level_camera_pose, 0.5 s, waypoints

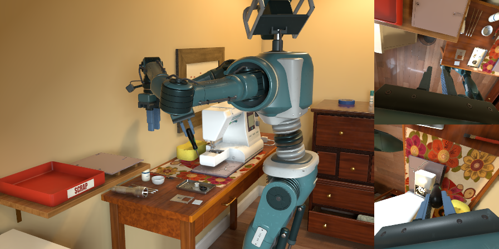R 6 432 1811, 33 94 2, -94 33 5, 25. L -120 284 1293, 0 100 0, 51 0 86, 23. Base. Camera 1382, 0 21 98, 100 2 0
R501608703533594502406533505025 L470571573500600500551500586023 B500500500

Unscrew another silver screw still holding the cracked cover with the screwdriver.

R502608703532595502453517413000
